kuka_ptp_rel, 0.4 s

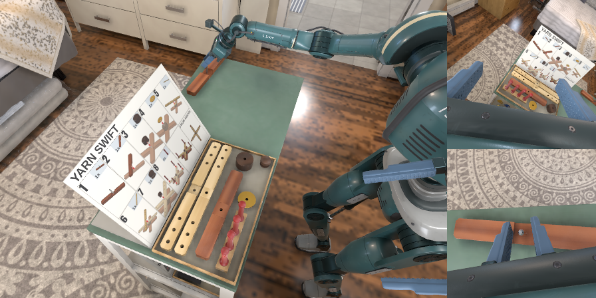R joints 42 47 -22 58 -130 58 -3, 625 -534 65, 59 -8 -80, -13 -99 1, 28. L joints 40 90 22 141 -85 87 62, 335 298 463, 86 -9 -50, 1 -98 21, 110. Torso joints 444. Base. Camera 523 434 777, 1 -60 -80, -100 -5 2

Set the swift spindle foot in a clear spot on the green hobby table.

R: PTP_REL {A1 -1.00, A2 -1.09, A3 -0.45, A4 -1.94, A5 -0.41, A6 -2.71, A7 -0.07}
R: GRIP(0.5)
L: PTP_REL {A1 0.02, A2 -0.06, A3 0.01, A4 0.01, A5 -0.01, A6 0.06, A7 -0.01}
